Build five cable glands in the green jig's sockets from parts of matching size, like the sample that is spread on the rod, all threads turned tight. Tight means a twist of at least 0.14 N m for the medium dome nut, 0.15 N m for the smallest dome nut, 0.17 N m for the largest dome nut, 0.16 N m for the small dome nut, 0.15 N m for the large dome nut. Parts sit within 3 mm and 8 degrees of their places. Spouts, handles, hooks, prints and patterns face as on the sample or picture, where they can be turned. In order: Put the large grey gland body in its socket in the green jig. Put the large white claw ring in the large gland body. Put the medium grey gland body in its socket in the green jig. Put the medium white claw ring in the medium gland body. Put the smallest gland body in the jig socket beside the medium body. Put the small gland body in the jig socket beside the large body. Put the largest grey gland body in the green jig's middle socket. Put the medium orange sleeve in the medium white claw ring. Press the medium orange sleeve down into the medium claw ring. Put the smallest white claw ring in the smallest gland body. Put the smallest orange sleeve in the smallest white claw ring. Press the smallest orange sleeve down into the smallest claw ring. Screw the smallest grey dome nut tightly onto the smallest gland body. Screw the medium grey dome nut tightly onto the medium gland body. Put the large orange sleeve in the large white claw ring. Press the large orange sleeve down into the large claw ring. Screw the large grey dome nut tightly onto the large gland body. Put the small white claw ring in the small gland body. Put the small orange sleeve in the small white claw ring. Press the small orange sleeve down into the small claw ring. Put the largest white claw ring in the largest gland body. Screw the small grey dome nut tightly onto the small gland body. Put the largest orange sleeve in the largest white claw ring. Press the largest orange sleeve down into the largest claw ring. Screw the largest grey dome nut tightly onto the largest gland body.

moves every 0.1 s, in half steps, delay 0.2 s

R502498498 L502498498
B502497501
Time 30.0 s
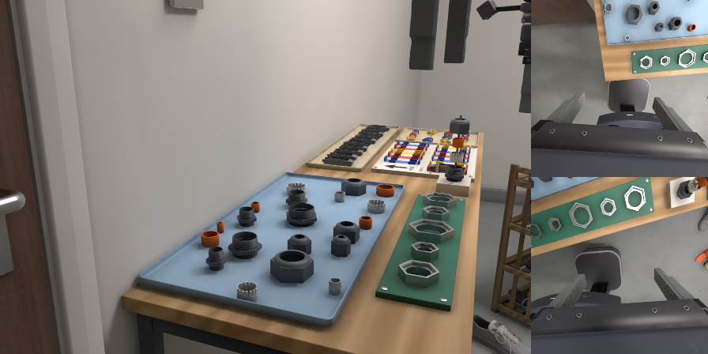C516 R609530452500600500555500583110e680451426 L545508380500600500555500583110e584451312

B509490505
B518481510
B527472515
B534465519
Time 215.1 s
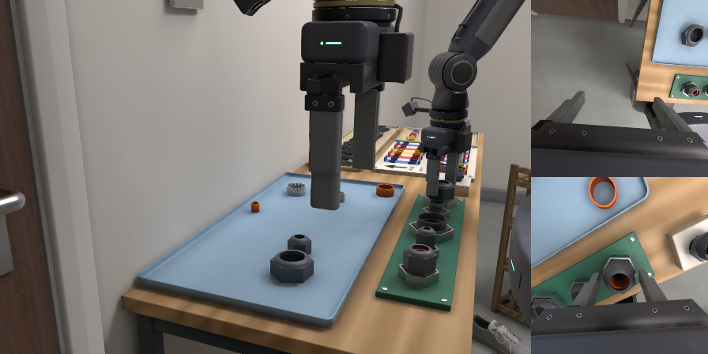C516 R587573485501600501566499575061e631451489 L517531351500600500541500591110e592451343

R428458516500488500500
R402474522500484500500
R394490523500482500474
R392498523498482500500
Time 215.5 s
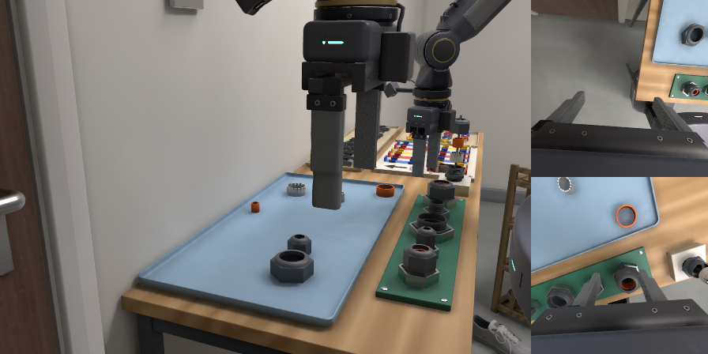C516 R570565488501600501558499581061e629452490 L517531351500600500541500591110e593451343

R392504521498480502500
R396512523500482502500
R402520522500482502500
R430530515500486502500
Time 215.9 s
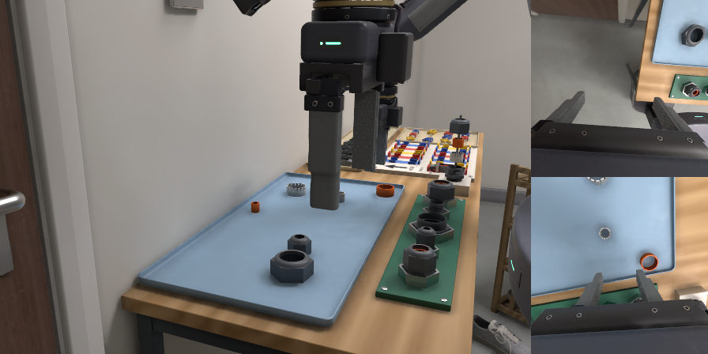C516 R546567493501600500546500589035e610459491 L517531351500600500541500591110e593451343

R463534508500490502500
R486522504
R498506502
hold
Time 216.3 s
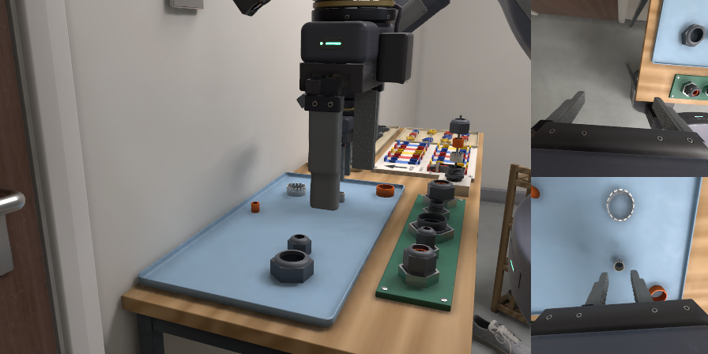C516 R539573494501600500540500592035e600465493 L517531351500600500541500591110e593451343

hold
R502516500
R500532500
R502534502
R502526502
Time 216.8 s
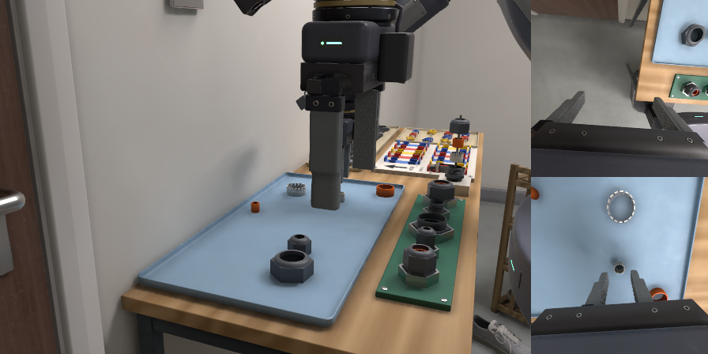C516 R538577494500600500540500592035e598466493 L518531351500600500541500591110e593451343

R502518500
R502512500500500502482
R502506500
hold
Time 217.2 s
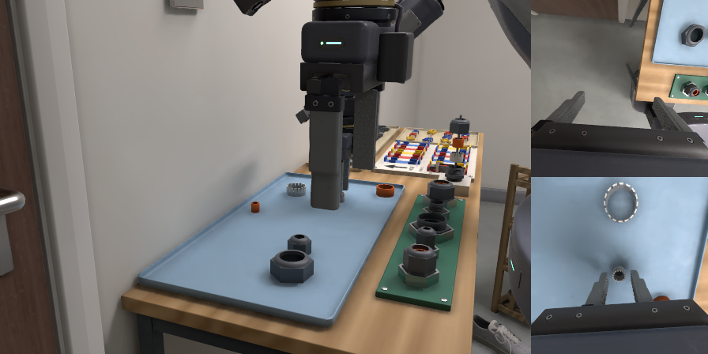C516 R538581495500600500540500592035e596468493 L517531351500600500541500591110e593451343

hold
hold
hold
hold
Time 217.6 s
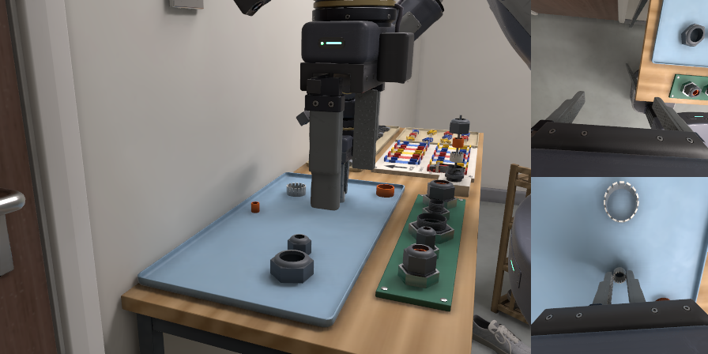C516 R538582495499600500540500592021e595468493 L517531351500600500541500591110e593451343

R502500500500500500495
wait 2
R502476500
R506454497
R525440482
R549438466
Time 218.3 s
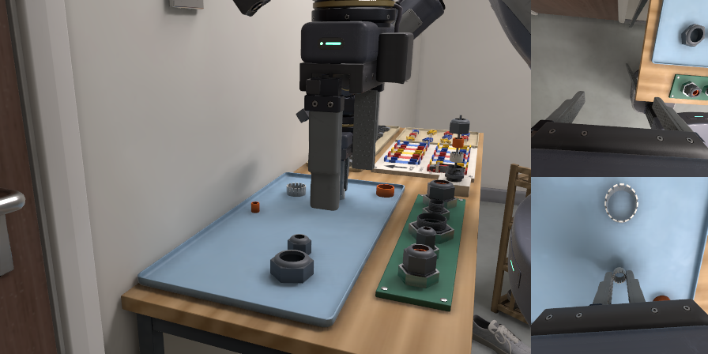C516 R539577494499600500540500592021e598466493 L517531351500600500541500591110e593451343

R569454451
R582478440
R587492438
R587498438
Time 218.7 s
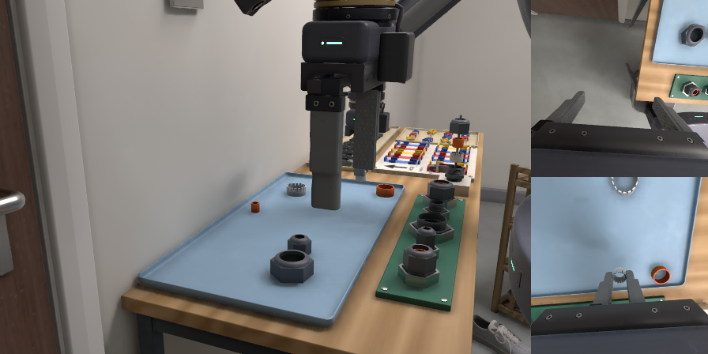C516 R552567484499600500540500592021e611457489 L518531351500600500541500591110e593451343

R587502438
R582504440
R565508451
R544510469
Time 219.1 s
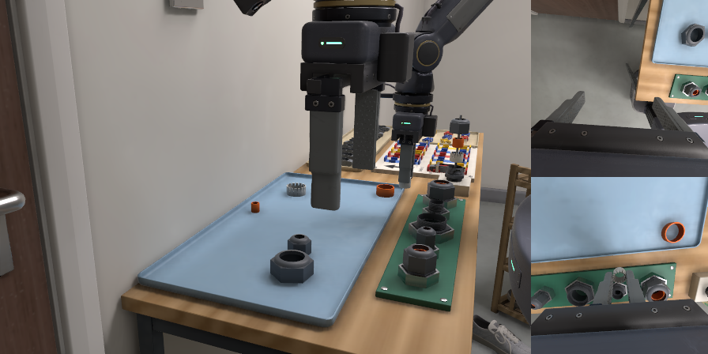C516 R570568471499600501540500592021e623452485 L518531351500600500541500591110e593451343

R522506486
hold
R502498500
hold
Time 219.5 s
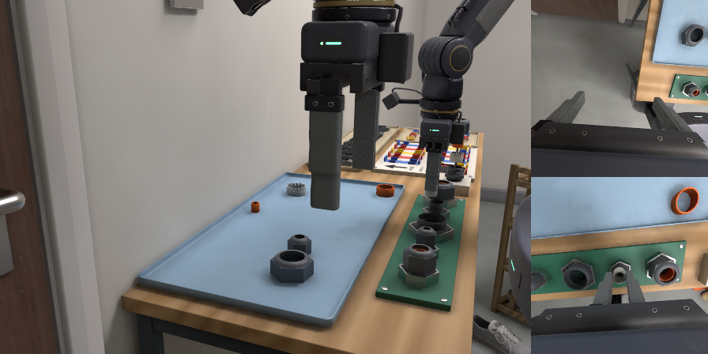C516 R576569467500600500540500591021e625451484 L517531351500600500541500591110e592451343

R504500499
R512506496
R519512495
R516512497
R506510499
R502510500
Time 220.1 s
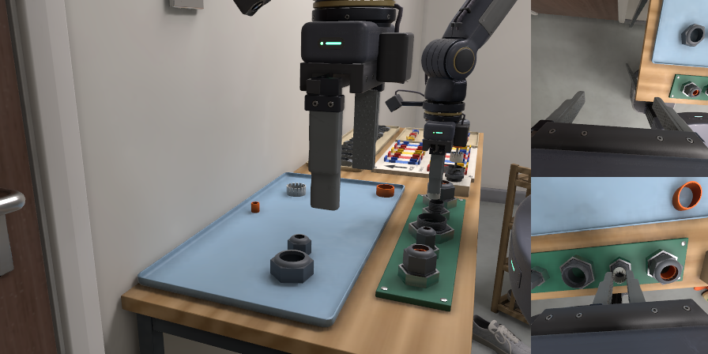C516 R579571466499600500540500592021e624451484 L517531351500600500541500591110e592451343

R502512500
R502514502
R502512502
R502506500
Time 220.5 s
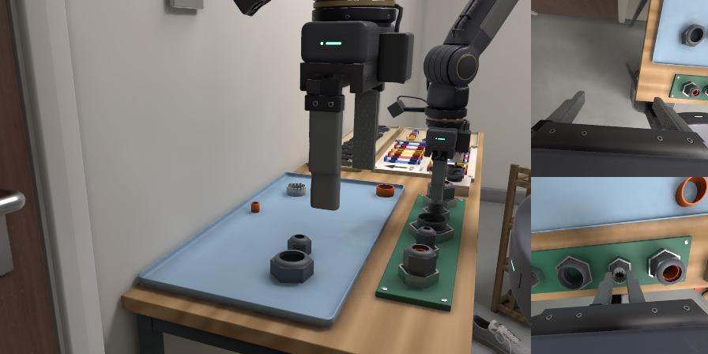C516 R579574466500600500540500592021e621452483 L517531351500600500541500591110e592451343

R502502500
hold
hold
R502502500500500502510
R502502500500500502508
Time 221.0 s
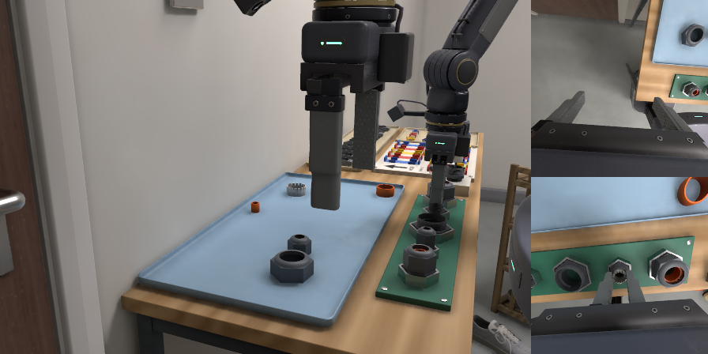C516 R579575466499600500540500591021e621452483 L517531351500600500541500591110e592451343

hold
hold
hold
hold
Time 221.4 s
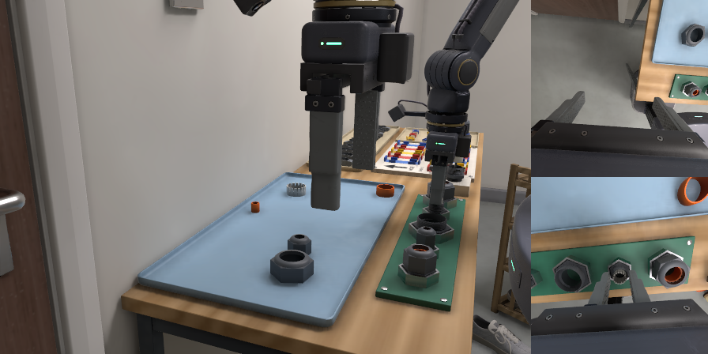C516 R579575466499600500540500591029e621452483 L517531351500600500541500591110e592451343

R500486500
R494468501
R469460507
R431470513500500500503
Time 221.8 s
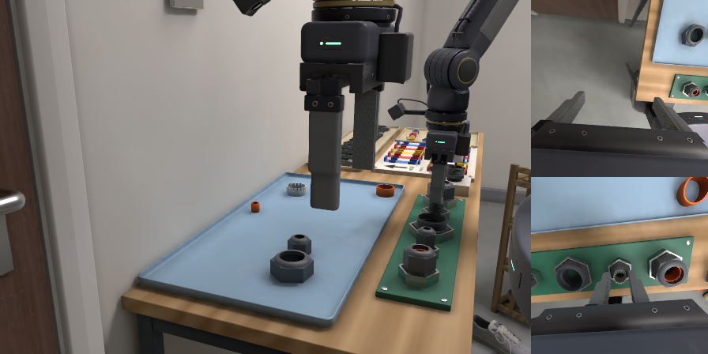C516 R578572466499600500540500591029e623451483 L517531351500600500541500591110e592451343

R403482515500498502500
R395492517
R394496519502500502500
R396498519e430532503
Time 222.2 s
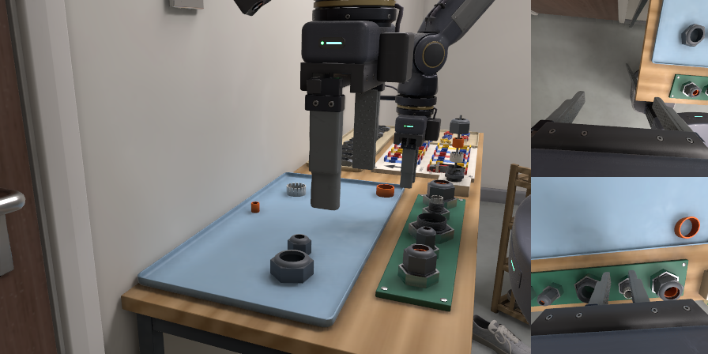C516 R559567469498600500540500592029e615454483 L517531351500600500541500591110e592451343

R395498517501500504500
R396500519
R398500518501500504500
R396498519503500504500
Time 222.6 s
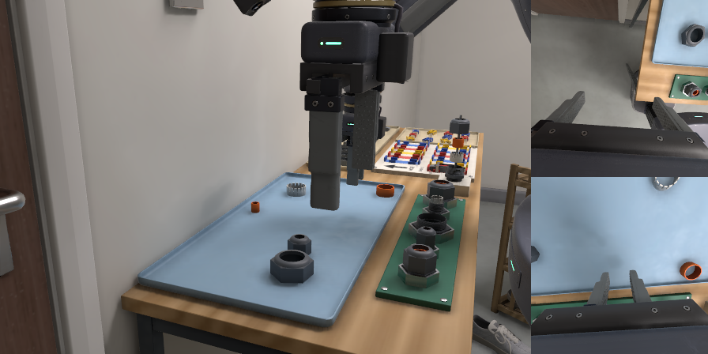C516 R533567473497600501540500592032e600462484 L517531351500600500541500591110e593451343

R395498517503500504500
R395502517501500504500
R396506519501500504500
R400510518501500504500
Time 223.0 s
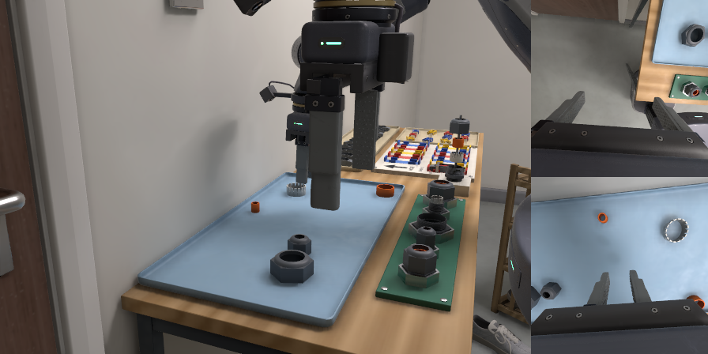C516 R510568477496600502540500592032e585473482 L517531351500600500541500591110e593451343

R415518515501500504500
R443524511
R469520507501500504500
hold
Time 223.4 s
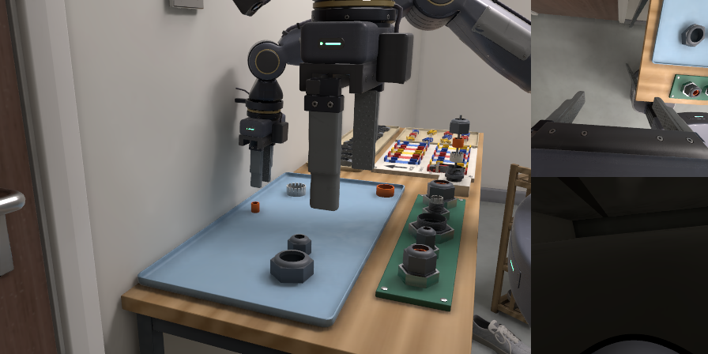C516 R495572479495600502540500592032e573488480 L517531351500600500541500591110e593451343

hold
R498502502
hold
R501510504
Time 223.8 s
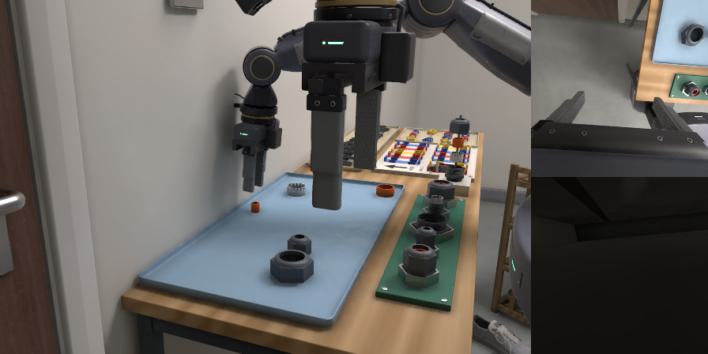C516 R493573479492600503540501592032e572489480 L518531351500600500541500591110e593451343

R503526506
R503540506501502492500
R503538506
R501530506
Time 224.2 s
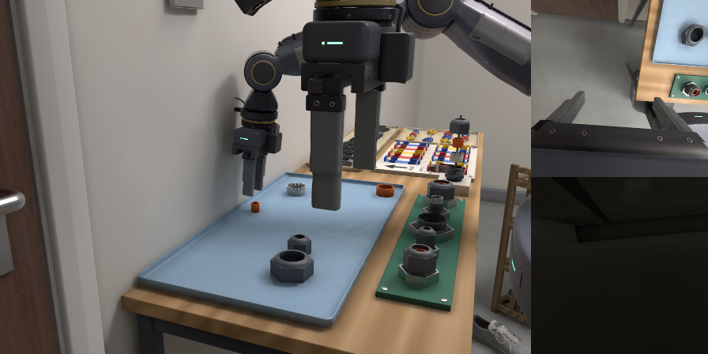C516 R493577479492600503540500592032e571491480 L518531351500600500541500591110e592451343

R503524506
R501516506497500494480
hold
R501506506499502494500
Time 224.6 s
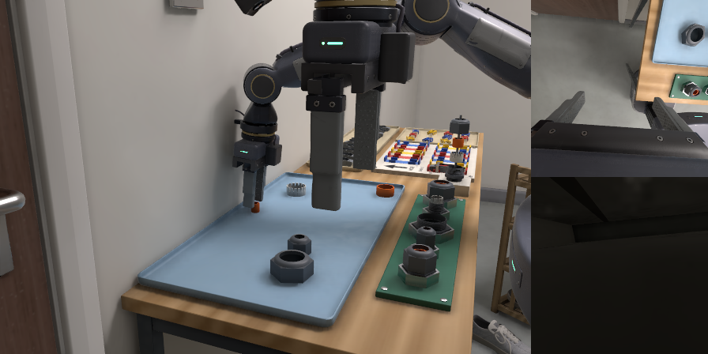C516 R493581479492600503539500592032e570492480 L518531351500600500541500591110e592451343

hold
hold
hold
hold
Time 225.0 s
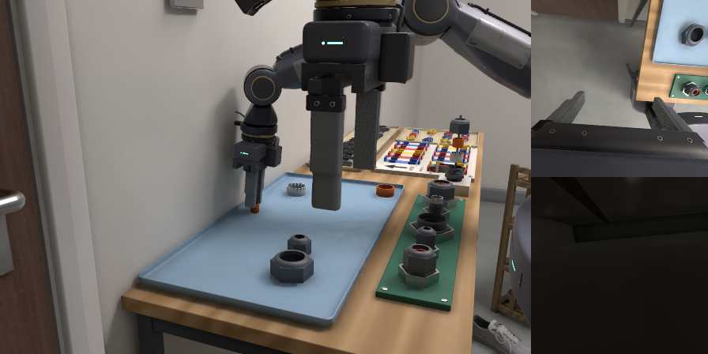C516 R493581480492600504540500592016e570492480 L518531351500600500541500591110e592451343

R501504506499502494494
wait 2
R503482506
R507458505
R524430500
R552416494
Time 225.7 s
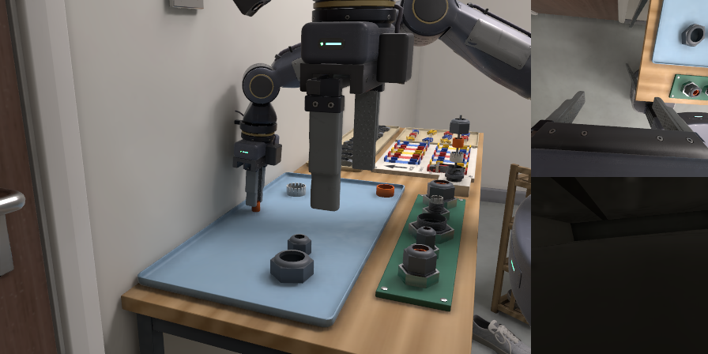C516 R494578480494600504540499592016e571491480 L517531351500600500541500591110e592451343

R583440487
R601466484
R609486485
R609494483
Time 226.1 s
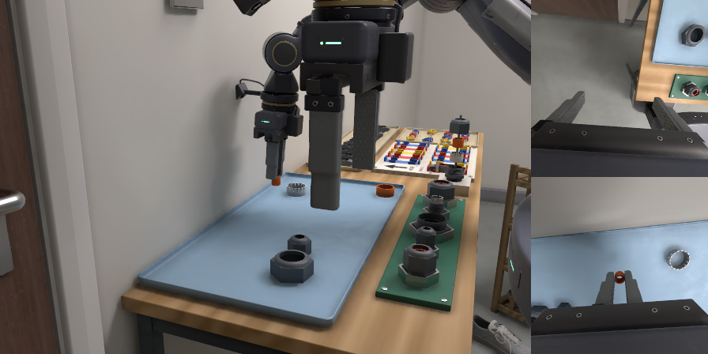C516 R510566477494600503540499592016e584474481 L517531351500600500541500591110e593451343

R613498482
R611498482
R611498484
R609498483
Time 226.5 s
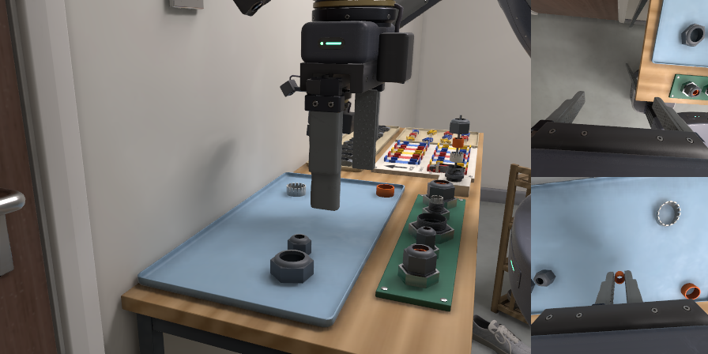C516 R533565474494600503540499592016e600461482 L517531351500600500541500591110e593451343

R611500482
R609500483
R609502483
R605504483
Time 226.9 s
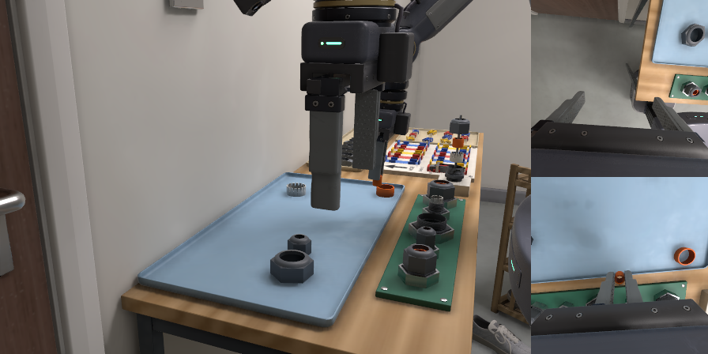C516 R557565470494600503540499592016e616453483 L517531351500600500541500591110e593451343

R583506487
R558508493
R528506498
R510502498
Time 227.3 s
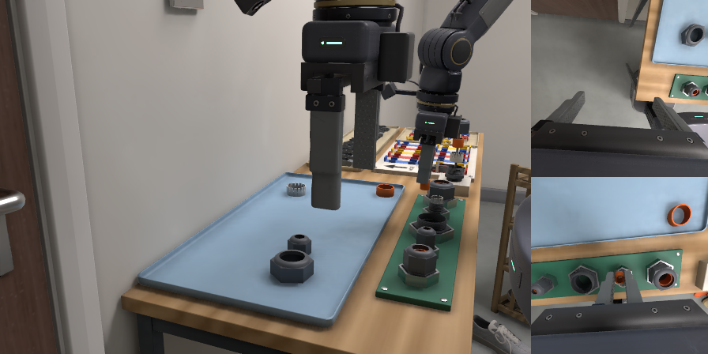C516 R575567467494600503540499592016e628450483 L518531351500600500541500591110e592451343

hold
hold
R512504498501500504500
R519508495501500506500
R515508496
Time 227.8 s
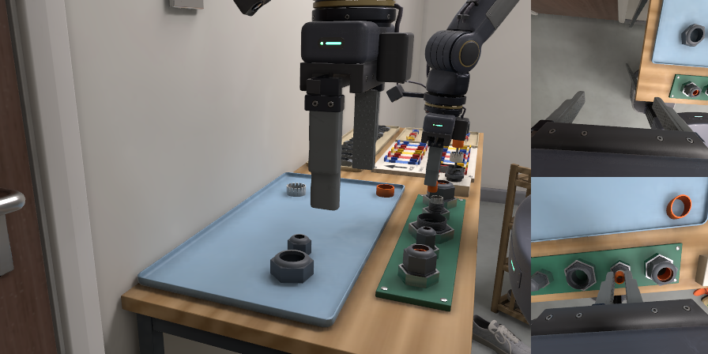C516 R576567467494600503540499592016e629450483 L517531351500600500541500591110e592451343

R506508499500500502500
R502512500
R502516500
R502516500
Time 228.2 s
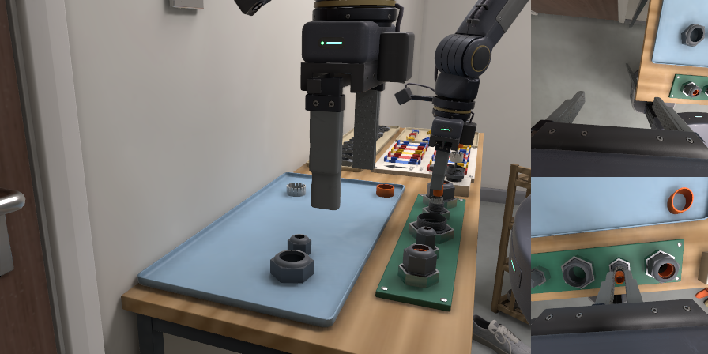C516 R578569466492600504540500592016e628450483 L517531351500600500541500591110e592451343

R502516502
hold
hold
hold
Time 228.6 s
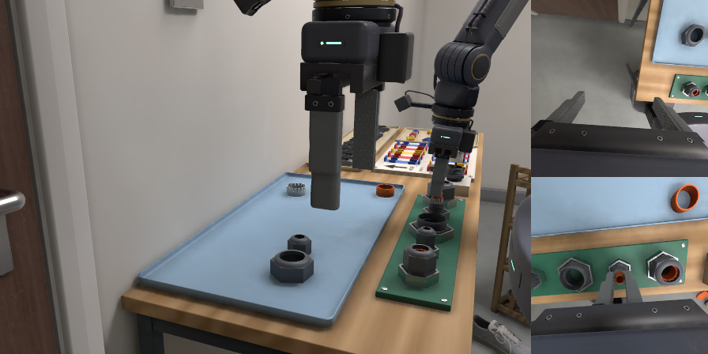C516 R578572466491600504540500592016e625450482 L517531351500600500541500591110e592451343

R502500502500500500510
R502500500500500500507
hold
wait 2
R504492501496500490500
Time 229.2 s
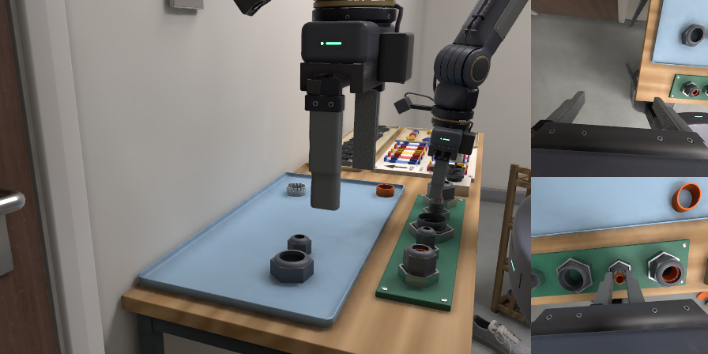C516 R578573466492600504540500592023e625450482 L517531351500600500541500591110e592451343

R508486499491500483500
R506488497492500487500
R504494499
R502496500
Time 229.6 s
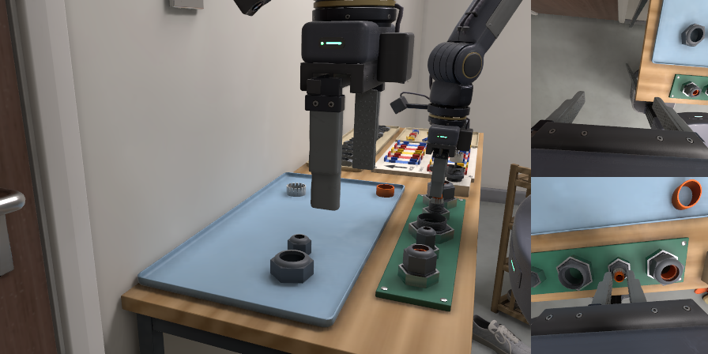C516 R579571466500600500540500591023e625451484 L517531351500600500541500591110e592451343

R502498500
hold
R502500500500500500486
hold
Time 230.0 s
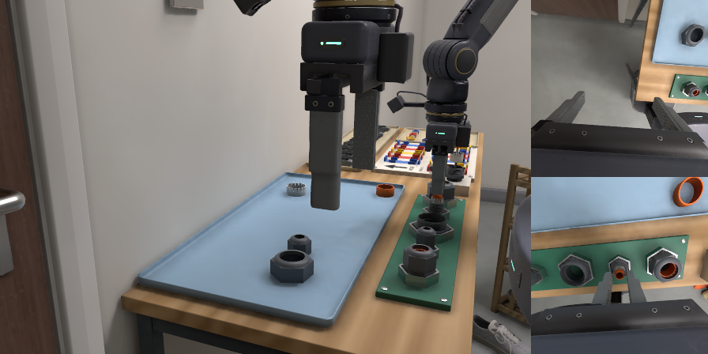C516 R579570466500600499540500592023e625451484 L517531351500600500541500591110e592451343

hold
hold
hold
hold
hold
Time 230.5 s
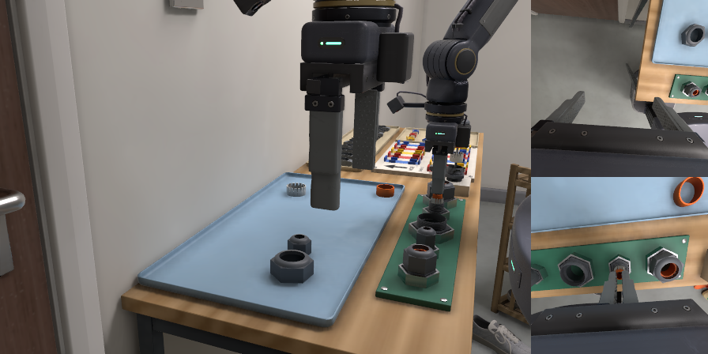C516 R579570466500600499540500592008e625451484 L517531351500600500541500591110e592451343

R502506502
R502512502
R502514500
R502514500
R504510499
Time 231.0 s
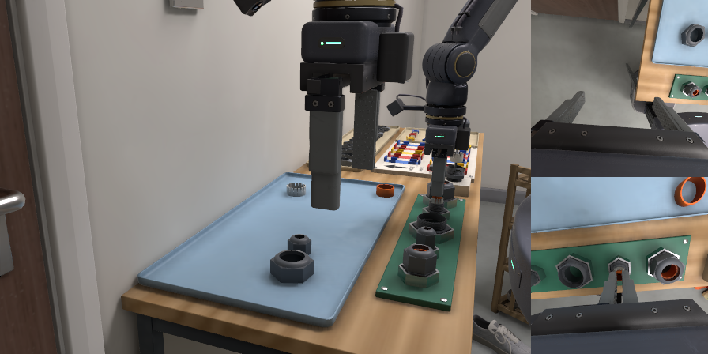C516 R579572466500600499540500592008e623451484 L517531351500600500541500591110e592451343

hold
hold
R495486505
R484470513500500500540
R456470531500500502540
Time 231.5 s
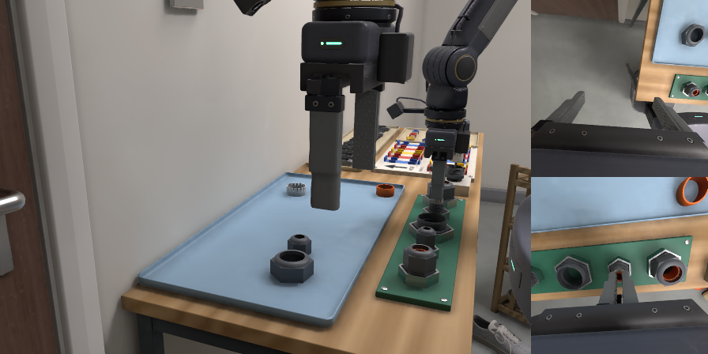C516 R578572466500600500540500592008e623452484 L517531351500600500541500591110e592451343

R431480549500500500540
R414490560500500500540
R414496560500500500540
R414498560500500500536
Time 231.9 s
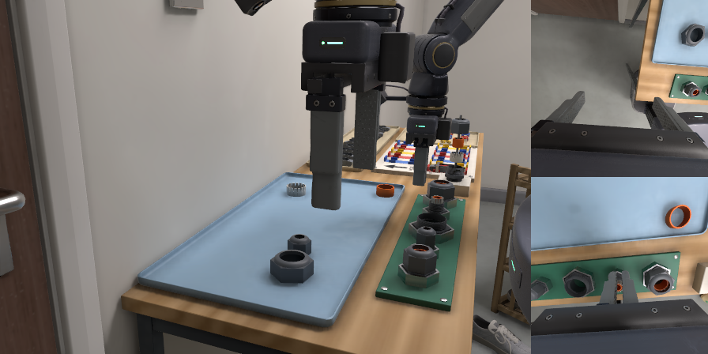C516 R564568476500600499540500592020e619454487 L517531351500600500541500591110e593451343

R412498560
R414500560
R412500560
R416502558
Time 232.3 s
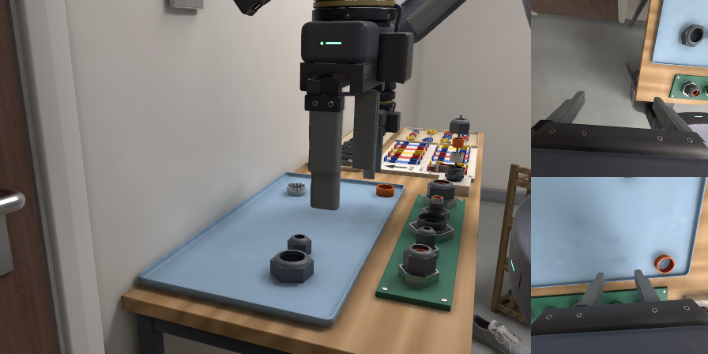C516 R545567489501600499540501592048e606460490 L517531351500600500541500591110e593451343

R416504558
R416510558
R421516553
R441522540
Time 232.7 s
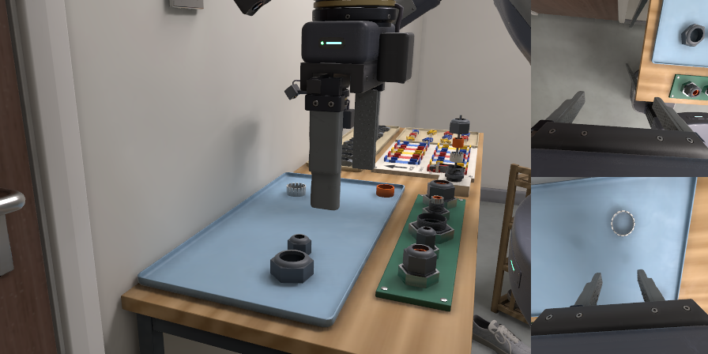C516 R528568500501600499540500592056e593471494 L517531351500600500541500591110e593451343

R466524526
R486516512
R496504503
hold
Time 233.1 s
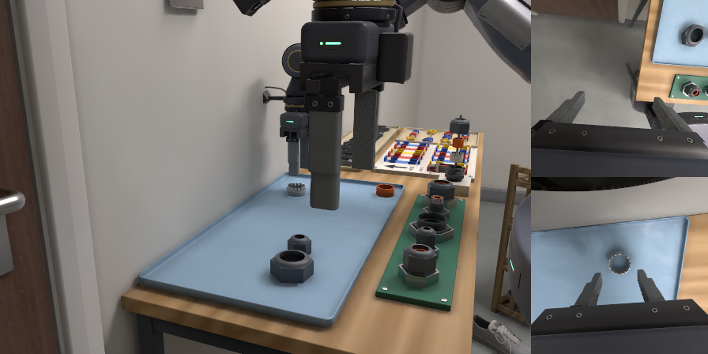C516 R517573507501600499540500592056e586479496 L517531351500600500541500591110e593451343

hold
R502514502502500502500
R500530502
R500534500
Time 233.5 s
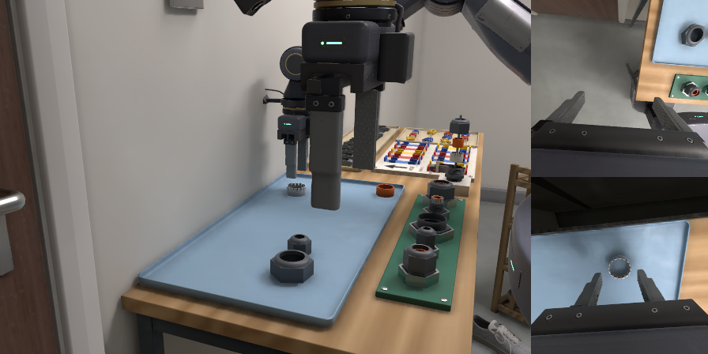C516 R517574507500600500540500592056e585479496 L518531351500600500541500591110e593451343

R500526502
R502516500e496512511
R502510500500498500482e497508509
R502504500
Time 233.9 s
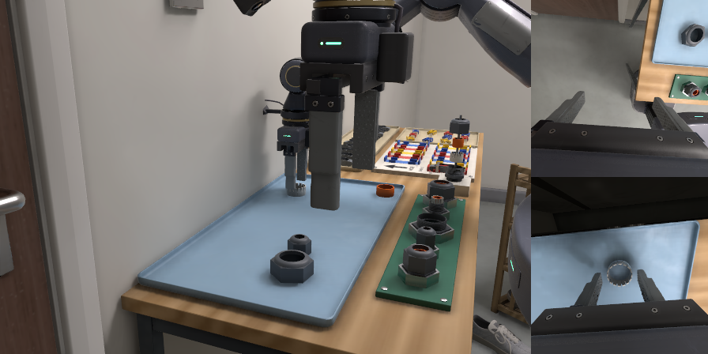C516 R516581508500600500540500592056e583482497 L517531351500600500541500591110e593451343

R502502500
hold
hold
hold
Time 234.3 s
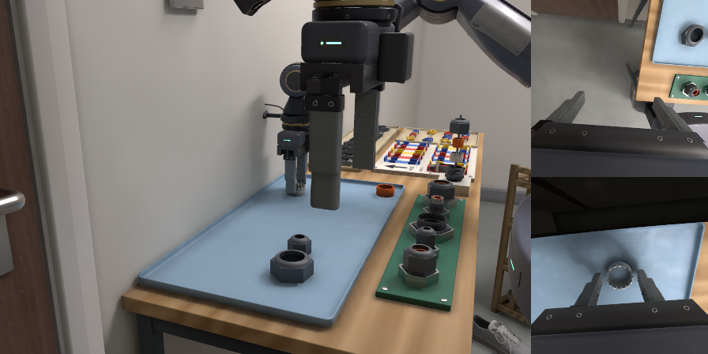C516 R516582507500600500539500592044e583483497 L517531351500600500541500591110e593451343

hold
hold
R502498502500500500496
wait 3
R502478500
R505456495
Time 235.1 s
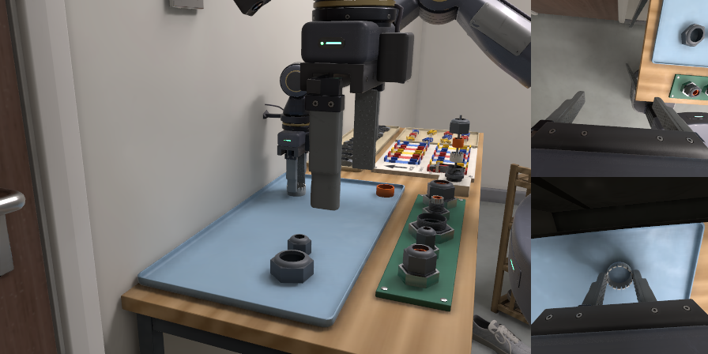C516 R516582508500600500539500592041e583483497 L517531351500600500541500591110e593451343

R519438477
R538438456
R555452439
R565474425
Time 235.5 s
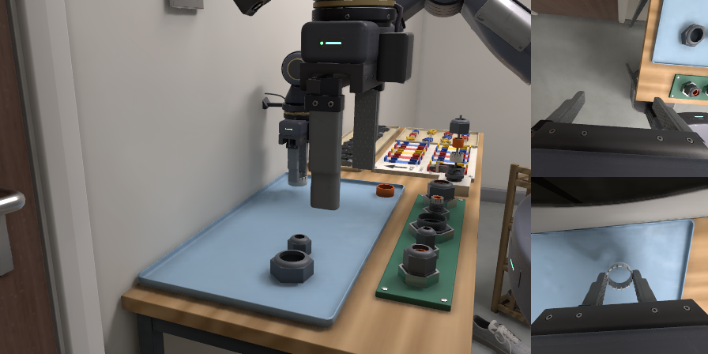C516 R519572504500600500539500592041e589475495 L517531351500600500541500591110e593451343

R567490423
R568496420
R569500422
R569500422
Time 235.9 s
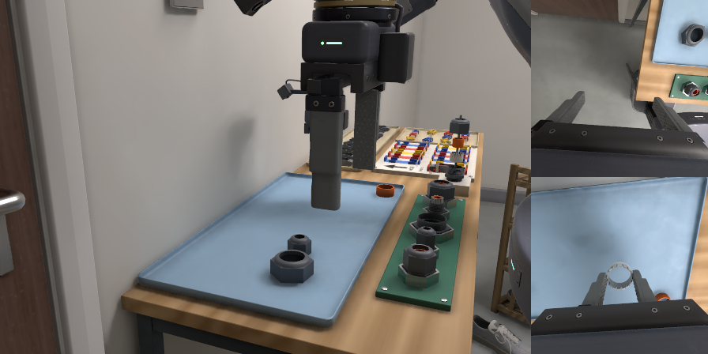C516 R532567488500600501539499592041e599464489 L517531351500600500541500591110e593451343

R566500421
R568498418
R570500420
R570500420
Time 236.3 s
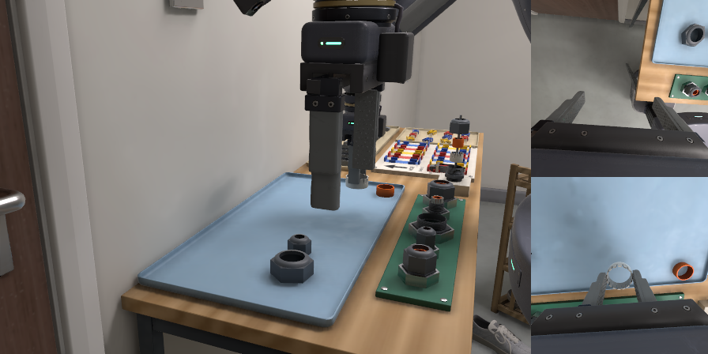C516 R547568471500600501539499592041e606457482 L517531351500600500541500591110e593451343

R567502423
R563504427
R551508441
R534508460
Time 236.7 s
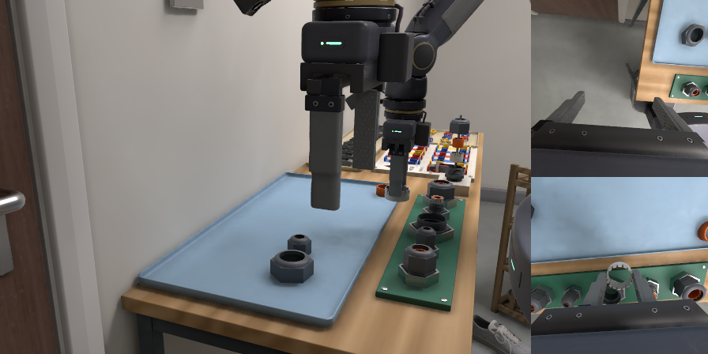C516 R561568454500600501539499592041e612453476 L517531351500600500541500591110e592451343

R517506481
R507502495498500500500
hold
hold
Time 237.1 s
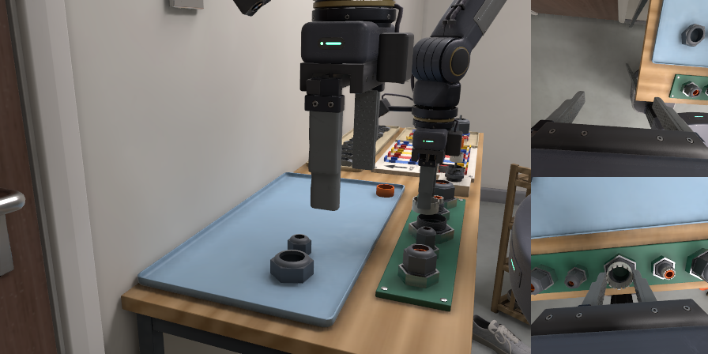C516 R567570446500600500539500592041e613453473 L517531351500600500541500591110e592451344

R512504498
R522510497500500502500
R518510497
R508508499
